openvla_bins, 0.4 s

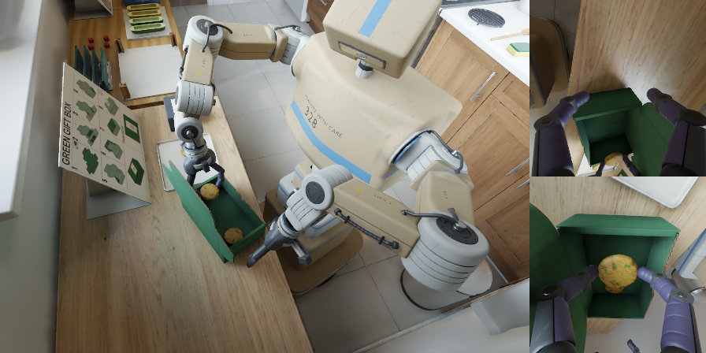R -169 38 877, 7 70 72, 78 -48 40, 50, tips 0 -33 145, 0 34 146. L -2 197 751, -38 58 72, -69 34 -64, 76, tips 0 47 146, 0 -46 147. Base. Camera 1608, 7 -57 -82

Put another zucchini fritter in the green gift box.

123 156 169 128 128 128 70 128 128 128 128 128 128 128 128 128 128 128 128 154 128 128 128 128 128 128 128 128 128
